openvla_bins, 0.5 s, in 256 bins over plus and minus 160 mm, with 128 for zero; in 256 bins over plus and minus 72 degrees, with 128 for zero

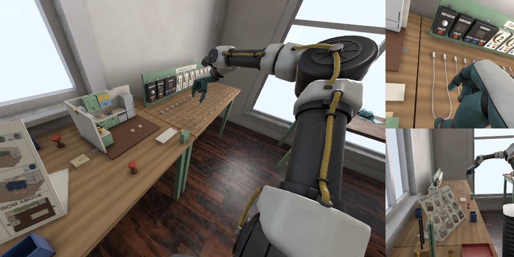R 23 -159 650, -27 82 50, -55 -56 62, 32, tips 15 15 125, 15 79 126, 6 43 74, -10 40 66, -21 39 60. Base. Head -45 30. Camera 503, 13 -79 -61

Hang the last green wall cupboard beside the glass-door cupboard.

105 177 126 134 119 115 92 128 127 128 128 130 128 128 128 128 128 128 128 128 128 128 128 128 128 128 128
